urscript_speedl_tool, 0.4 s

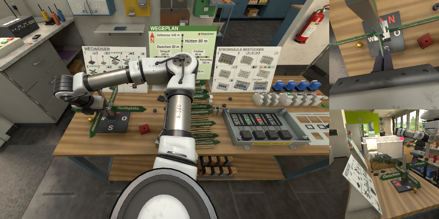R -306 477 396, 0 93 36, 100 0 0, 3. Base. Camera 1462, 0 76 65, 100 0 0

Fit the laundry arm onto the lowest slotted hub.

speedl(in_tool([-0.008, 0.002, 0.017, 0.00, -0.02, 0.00]), a=5)
rq_move(254)
set_base([0.000, 0.000, 0.000])
